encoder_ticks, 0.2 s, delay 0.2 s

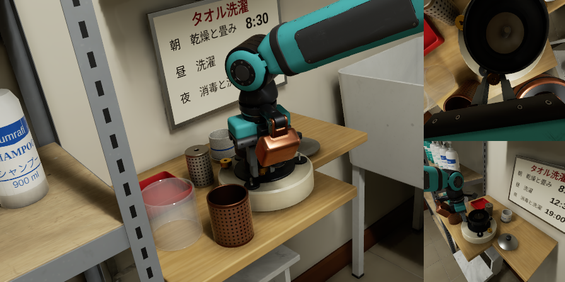R joints -14 -1 110 -5 65 -142, 646 125 96, 12 -5 -99, -38 -93 0, 25. Camera 59 667 518, 74 -54 -40, -64 -75 -16
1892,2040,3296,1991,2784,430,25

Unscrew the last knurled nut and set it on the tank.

1904,2020,3346,1986,2757,471,16
